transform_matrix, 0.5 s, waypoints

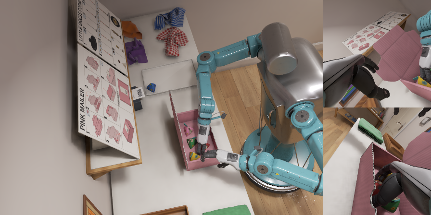R 521 126 801, 0 0 -100, 48 88 0, 67, tips 15 6 124, 21 88 125, 4 88 125. L 527 309 992, 52 -24 -82, -74 35 -57, 66, tips 15 -7 125, 21 -87 126, 4 -87 125. Base. Camera 681 882 2213, 1 -59 -80, -98 15 -12
right matrix: -0.876 0.482 0.002 0.521 0.482 0.876 0.002 0.126 -0.001 0.003 -1.000 0.801; gripper: 0.067; thumb: 0.015 0.006 0.124; index: 0.021 0.088 0.125; middle: 0.004 0.088 0.125
left matrix: -0.425 -0.743 0.518 0.527 -0.905 0.349 -0.241 0.309 -0.002 -0.571 -0.821 0.992; gripper: 0.066; thumb: 0.015 -0.007 0.125; index: 0.021 -0.087 0.126; middle: 0.004 -0.087 0.125
base: 0.000 0.000 0.000

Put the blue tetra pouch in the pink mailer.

right matrix: -0.876 0.482 0.002 0.521 0.482 0.876 0.002 0.126 -0.001 0.003 -1.000 0.840; gripper: 0.066
left matrix: -0.425 -0.743 0.518 0.527 -0.905 0.349 -0.241 0.309 -0.002 -0.572 -0.821 0.992; thumb: 0.016 -0.006 0.125; index: 0.021 -0.088 0.126; middle: 0.004 -0.088 0.125
